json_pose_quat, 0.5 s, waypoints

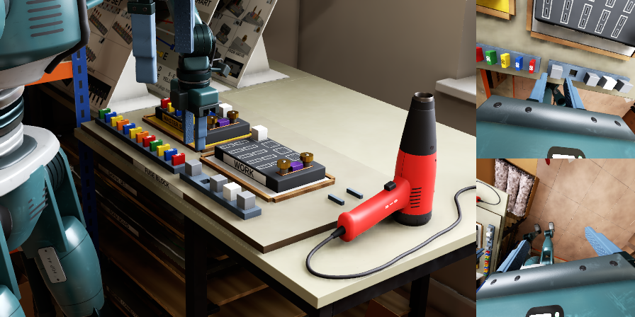R 405 -300 1249, 0 0 -100, 0 -100 0, 110. L 224 332 882, -1 0 -100, 77 -63 -1, 33. Base. Camera 701 -1093 1491, -24 89 -40, 96 26 1
{"right": {"position": [0.405, -0.300, 1.249], "rotation": [0.000, -1.000, 0.000, 0.000], "gripper": 0.110}, "left": {"position": [0.224, 0.332, 0.882], "rotation": [0.003, -0.903, -0.429, 0.004], "gripper": 0.033}, "base": [0.000, 0.000, 0.000]}

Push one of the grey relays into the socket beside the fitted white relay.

{"right": {"position": [0.404, -0.299, 1.249]}, "left": {"position": [0.224, 0.328, 0.833], "rotation": [0.002, -0.903, -0.429, 0.005]}}
